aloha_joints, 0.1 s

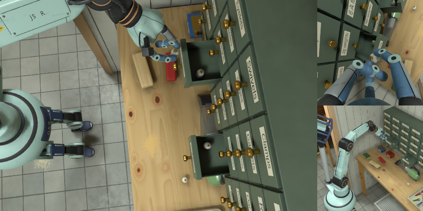R joints -19 12 77 -39 56 -126, 620 75 469, 64 -31 -71, -67 23 -71, 28, tips 0 29 102, 17 8 150, -17 8 150. Torso joints 305. Camera 544 -197 1128, 2 19 -98, 99 -12 0
[-0.334, 0.218, 1.343, -0.680, 0.977, -2.207, 0.20, 0.000, 0.029, 0.102, 0.017, 0.008, 0.150, -0.017, 0.008, 0.150, 0.305]

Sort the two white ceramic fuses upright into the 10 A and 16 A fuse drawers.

[-0.316, 0.373, 1.068, -0.642, 1.137, -2.382, 0.09, 0.000, 0.029, 0.102, 0.011, 0.007, 0.148, -0.010, 0.006, 0.148, 0.305]
